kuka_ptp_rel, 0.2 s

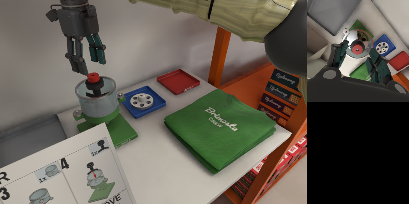R joints 129 5 63 53 134 97 7, 859 61 294, 0 1 -100, 57 -82 -1, 61. Torso joints 397. Base. Camera 314 109 558, 71 -32 -63, -43 -90 -2

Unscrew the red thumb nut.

PTP_REL {A1 -0.27, A2 0.57, A3 -0.10, A4 1.65, A5 -0.25, A6 -1.14, A7 0.65}
GRIP(51.8)
